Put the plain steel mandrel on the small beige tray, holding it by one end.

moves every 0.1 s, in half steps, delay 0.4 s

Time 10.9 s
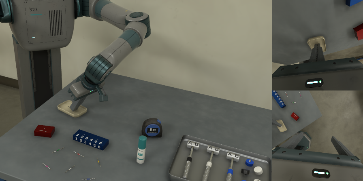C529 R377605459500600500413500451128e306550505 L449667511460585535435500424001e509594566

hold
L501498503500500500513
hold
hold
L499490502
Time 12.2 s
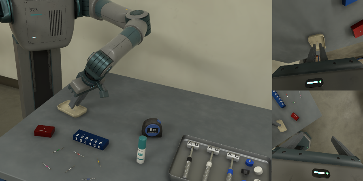C529 R377605459500600500413500451128e306550505 L450659510460585535435500424043e509589566

L504460500
hold
hold
L501498503
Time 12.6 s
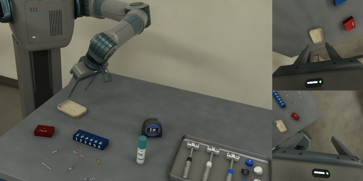C529 R377605459500600500413500451128e306550505 L453643508460585534435500424070e507580566

hold
hold
hold
hold
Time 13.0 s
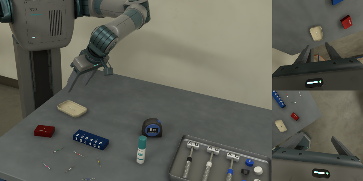C529 R377605459500600500413500451128e306550505 L453640508460585535435500424070e507579566

hold
hold
hold
hold
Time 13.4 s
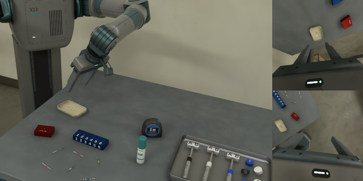C529 R377605459500600500413500451128e306550505 L453640508460585535435500424070e507579566

hold
hold
hold
hold
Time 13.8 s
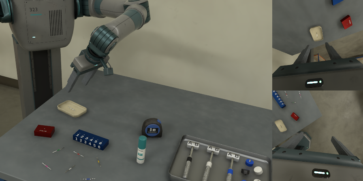C529 R377605459500600500413500451128e306550505 L453640508460585535435500424070e507579566

done
